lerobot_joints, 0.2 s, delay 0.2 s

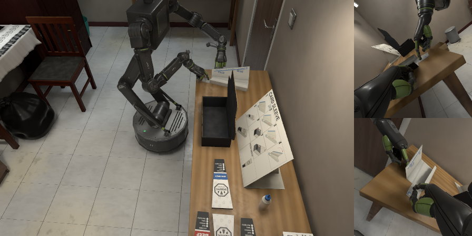R joints 14 23 -57 119 -5 -82 54, 361 -40 805, 1 3 -100, 99 14 2, 0, tips 33 78 94, 29 113 120, 5 40 64, -10 37 59, -22 37 54. L joints 36 39 -57 78 110 -49 -78, 465 113 794, 6 -34 -94, -16 93 -34, 0, tips 33 -78 95, 28 -110 121, 5 -40 64, -10 -38 59, -22 -38 54. Torso joints 463. Base. Camera 666 -1369 1901, -23 63 -74, 95 31 -3
{"right_j1.pos": 14.0, "right_j2.pos": 23.1, "right_j3.pos": -56.7, "right_j4.pos": 119.5, "right_j5.pos": -4.7, "right_j6.pos": -82.4, "right_j7.pos": 53.6, "right_grip.pos": 0, "right_thumb_x.pos": 33.1, "right_thumb_y.pos": 77.9, "right_thumb_z.pos": 94.3, "right_index_x.pos": 29.1, "right_index_y.pos": 113.3, "right_index_z.pos": 119.9, "right_middle_x.pos": 5.3, "right_middle_y.pos": 39.8, "right_middle_z.pos": 63.5, "right_ring_x.pos": -9.7, "right_ring_y.pos": 37.5, "right_ring_z.pos": 58.9, "right_little_x.pos": -22.2, "right_little_y.pos": 37.3, "right_little_z.pos": 54.2, "left_j1.pos": 36.4, "left_j2.pos": 39.3, "left_j3.pos": -56.5, "left_j4.pos": 77.6, "left_j5.pos": 110.4, "left_j6.pos": -49.2, "left_j7.pos": -78.3, "left_grip.pos": 0, "left_thumb_x.pos": 32.8, "left_thumb_y.pos": -77.9, "left_thumb_z.pos": 94.5, "left_index_x.pos": 28.5, "left_index_y.pos": -109.5, "left_index_z.pos": 121.2, "left_middle_x.pos": 5.4, "left_middle_y.pos": -40.5, "left_middle_z.pos": 63.7, "left_ring_x.pos": -10.1, "left_ring_y.pos": -37.6, "left_ring_z.pos": 58.9, "left_little_x.pos": -22.2, "left_little_y.pos": -37.6, "left_little_z.pos": 54.3, "t1.pos": 463.0, "forward.pos": 0.0, "left.pos": 0.0, "turn_left.pos": 0.0}

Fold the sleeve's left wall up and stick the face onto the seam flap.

{"right_j1.pos": 14.6, "right_j2.pos": 22.7, "right_j3.pos": -56.7, "right_j4.pos": 117.8, "right_j5.pos": -2.2, "right_j6.pos": -83.5, "right_j7.pos": 52.5, "right_grip.pos": 0, "right_thumb_x.pos": 33.3, "right_thumb_y.pos": 78.0, "right_thumb_z.pos": 95.0, "right_index_x.pos": 28.1, "right_index_y.pos": 95.6, "right_index_z.pos": 124.8, "right_middle_x.pos": 5.3, "right_middle_y.pos": 39.8, "right_middle_z.pos": 63.5, "right_ring_x.pos": -9.7, "right_ring_y.pos": 37.5, "right_ring_z.pos": 58.8, "right_little_x.pos": -22.1, "right_little_y.pos": 37.5, "right_little_z.pos": 54.3, "left_j1.pos": 40.8, "left_j2.pos": 39.8, "left_j3.pos": -61.4, "left_j4.pos": 82.0, "left_j5.pos": 105.9, "left_j6.pos": -46.7, "left_j7.pos": -68.6, "left_grip.pos": 0, "left_thumb_x.pos": 32.7, "left_thumb_y.pos": -77.8, "left_thumb_z.pos": 94.5, "left_index_x.pos": 28.5, "left_index_y.pos": -109.8, "left_index_z.pos": 121.5, "left_middle_x.pos": 5.4, "left_middle_y.pos": -40.5, "left_middle_z.pos": 63.6, "left_ring_x.pos": -10.1, "left_ring_y.pos": -37.7, "left_ring_z.pos": 58.7, "left_little_x.pos": -22.0, "left_little_y.pos": -37.6, "left_little_z.pos": 54.3, "t1.pos": 462.5, "forward.pos": -0.1, "left.pos": 0.0, "turn_left.pos": 0.0}
